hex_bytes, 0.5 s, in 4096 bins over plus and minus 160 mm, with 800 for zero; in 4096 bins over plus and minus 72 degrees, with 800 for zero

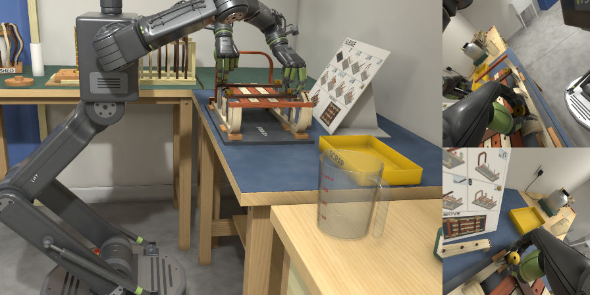R 231 289 1426, -1 100 1, 64 1 -77, 19, tips 16 29 124, 24 64 125, 6 63 126, -10 43 56, -22 42 51. L 10 288 1560, 1 100 0, -18 0 98, 20, tips 17 -29 124, 24 -65 125, 6 -64 125, -10 -43 56, -22 -42 51. Base. Camera 1264, 1 33 95, 100 -4 0

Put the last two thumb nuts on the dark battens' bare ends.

8037FE8027FE7FBAD9F3D80080080080080080080180D8088008008008008008008007FD802804804ADBF2B800800800800800800800800800800800800800800800800800800
